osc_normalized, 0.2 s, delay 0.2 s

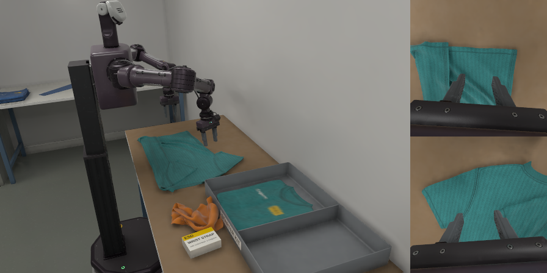R 453 -222 954, 8 -5 -100, -92 -39 -5, 55. L 348 255 953, -2 0 -100, 100 2 -2, 48. Base. Camera 14 -1662 1645, 25 88 -40, 95 -30 -5

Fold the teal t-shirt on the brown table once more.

[0.109, 0.013, -0.049, -0.028, -0.044, 0.201, -0.01, 0.064, 0.018, -0.051, 0.000, 0.000, 0.000, 0.18, 0.000, 0.000, 0.000]
